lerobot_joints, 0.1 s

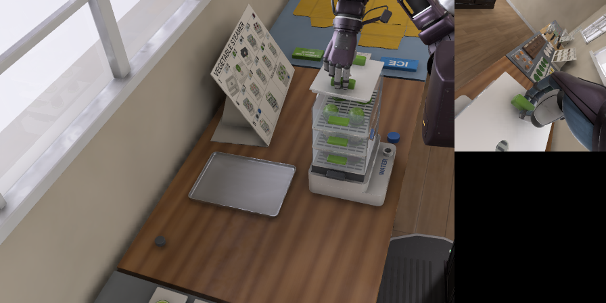R joints 140 21 -96 108 134 -53 0, 322 101 356, 6 -3 -100, 11 99 -3, 11, tips 13 26 104, 20 50 105, 5 50 105, -8 35 47, -18 35 43. Torso joints 636. Base. Camera 234 1076 1057, 28 -68 -67, -95 -27 -13
{"j1.pos": 139.6, "j2.pos": 21.5, "j3.pos": -96.0, "j4.pos": 108.2, "j5.pos": 134.1, "j6.pos": -53.3, "j7.pos": 0.2, "grip.pos": 14, "thumb_x.pos": 13.0, "thumb_y.pos": 26.0, "thumb_z.pos": 104.3, "index_x.pos": 19.9, "index_y.pos": 49.7, "index_z.pos": 105.2, "middle_x.pos": 4.8, "middle_y.pos": 49.6, "middle_z.pos": 104.8, "ring_x.pos": -8.0, "ring_y.pos": 35.3, "ring_z.pos": 46.8, "little_x.pos": -18.4, "little_y.pos": 35.4, "little_z.pos": 42.6, "t1.pos": 635.8, "forward.pos": 0.0, "left.pos": 0.0, "turn_left.pos": 0.0}

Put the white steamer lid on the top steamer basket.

{"j1.pos": 139.6, "j2.pos": 20.7, "j3.pos": -97.0, "j4.pos": 109.5, "j5.pos": 133.2, "j6.pos": -50.7, "j7.pos": 1.2, "grip.pos": 0, "thumb_x.pos": 14.8, "thumb_y.pos": 45.9, "thumb_z.pos": 96.6, "index_x.pos": 18.0, "index_y.pos": 40.1, "index_z.pos": 101.9, "middle_x.pos": 4.5, "middle_y.pos": 41.2, "middle_z.pos": 101.1, "ring_x.pos": -8.1, "ring_y.pos": 35.5, "ring_z.pos": 46.7, "little_x.pos": -18.2, "little_y.pos": 35.4, "little_z.pos": 42.5, "t1.pos": 636.1, "forward.pos": 0.0, "left.pos": 0.0, "turn_left.pos": 0.0}
